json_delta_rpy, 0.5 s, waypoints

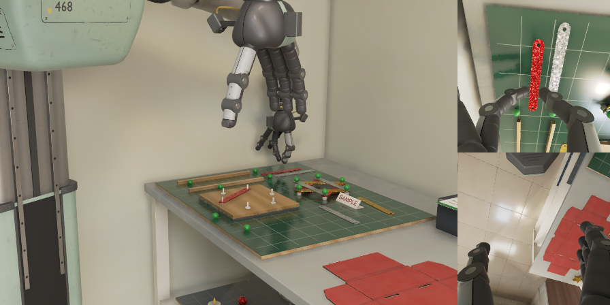R 512 -20 357, 0 0 -100, 0 100 0, 126, tips 0 -75 145, 23 74 147, 0 74 147, -23 74 147. L 62 791 56, 0 0 -100, 91 -42 0, 12, tips 0 16 145, 23 -103 129, 0 -14 147, -23 -102 129. Base. Camera 948 -688 487, -58 78 -24, 81 59 0

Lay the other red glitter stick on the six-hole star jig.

{"right": {"position": {"x": 0.6, "y": -0.4, "z": -0.4}}, "left": {"position": {"x": 0.5, "y": 0.3, "z": -20.6}, "rotation": {"roll": -0.1, "pitch": 0.1, "yaw": 0.0}, "thumb": {"thumb_x": 0.0, "thumb_y": 0.2, "thumb_z": 0.0}, "index": {"index_x": 0.0, "index_y": 0.2, "index_z": -0.1}, "middle": {"middle_x": 0.0, "middle_y": -0.2, "middle_z": -0.2}, "ring": {"ring_x": 0.0, "ring_y": 0.2, "ring_z": 0.2}}, "base": {"forward": 0.1, "left": -0.1, "turn_left": 0.0}}
